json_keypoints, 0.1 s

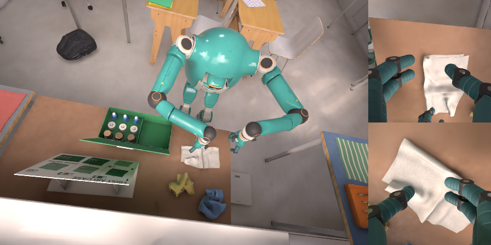R 517 -48 79, -1 -1 -100, -70 71 0, 42, tips 0 -30 146, 12 29 147, -12 29 147. L 484 150 138, 0 0 -100, 100 3 0, 42, tips 0 30 145, 12 -28 147, -12 -29 146. Base. Camera 846 -265 1028, -45 12 -89, -11 98 18
{"right": {"points": [517.9, -46.6, 198.6, 539.0, -69.9, 78.8, 495.4, -25.9, 78.5], "thumb": [0.0, -30.1, 145.7], "index": [11.5, 28.8, 146.6], "middle": [-11.5, 29.1, 146.5]}, "left": {"points": [484.1, 150.2, 257.9, 514.5, 150.9, 137.7, 452.9, 149.2, 138.0], "thumb": [0.0, 30.2, 145.3], "index": [11.5, -28.4, 146.6], "middle": [-11.5, -28.7, 146.3]}, "base": [0.0, 0.0, 0.000]}

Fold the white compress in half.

{"right": {"points": [513.7, -56.5, 201.6, 537.0, -76.6, 81.6, 487.3, -39.4, 81.7], "thumb": [0.0, -30.0, 145.8], "index": [11.5, 29.4, 146.7], "middle": [-11.5, 29.4, 147.3]}, "left": {"points": [483.1, 141.4, 250.9, 513.5, 141.9, 130.8, 451.9, 140.2, 131.0], "thumb": [0.0, 30.9, 145.3], "index": [11.5, -28.6, 146.6], "middle": [-11.5, -27.8, 146.3]}, "base": [0.0, -0.1, 0.000]}
